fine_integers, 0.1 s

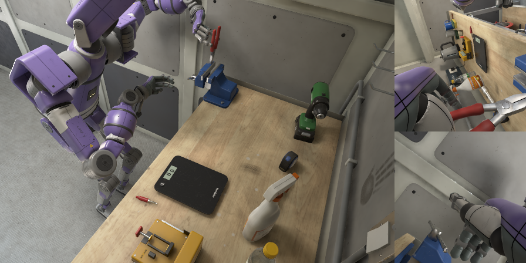R 298 220 964, 75 66 -4, -66 75 -5, 0, tips 64 96 79, 21 47 121, 4 54 125, -12 54 121. L 410 381 1143, 92 -5 -40, 6 100 2, 29, tips 16 -17 124, 15 -77 125, 7 -45 63, -10 -43 55. Camera 808 -608 1693, -28 63 -72, 89 46 6
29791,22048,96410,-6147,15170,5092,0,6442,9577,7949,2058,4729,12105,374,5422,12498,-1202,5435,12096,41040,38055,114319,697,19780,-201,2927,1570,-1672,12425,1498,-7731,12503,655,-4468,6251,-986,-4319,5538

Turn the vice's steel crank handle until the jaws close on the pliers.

29739,22605,96408,-6148,15168,5095,0,6469,9602,7935,2057,4841,12171,375,5431,12505,-1197,5343,12017,41005,38072,114100,563,19562,-111,1427,1690,-4263,11825,1777,-5224,11910,655,-4470,6243,-984,-4322,5531
